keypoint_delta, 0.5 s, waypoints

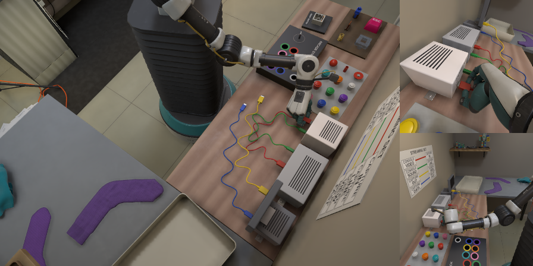R 333 982 484, 32 90 -28, -59 -4 -80, 7, tips 17 31 106, 18 62 109, 7 45 63, -10 43 56, -22 42 51. Base. Camera 1012, -8 91 42, 100 9 0

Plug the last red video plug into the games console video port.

R502500499496499494505500505t501515492i503482489m500500500r499500501l500500500 B500500500
